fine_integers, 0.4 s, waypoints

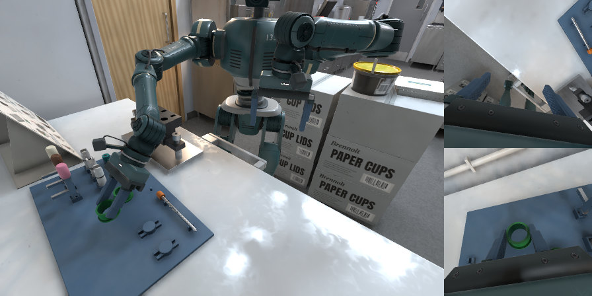R 739 -262 75, 62 -34 -71, -51 -86 -4, 45. L 515 110 234, 0 0 -100, 0 -100 0, 110. Base. Camera 1039 77 498, -81 -17 -56, -21 98 2
73923,-26169,7487,26558,-7575,11051,4482,51479,11011,23427,31411,1,3,11000,0,0,0

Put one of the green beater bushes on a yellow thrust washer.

66848,-27818,8584,30701,-7763,6362,3487,51456,11002,23438,31415,6,8,11000,11,-8,0
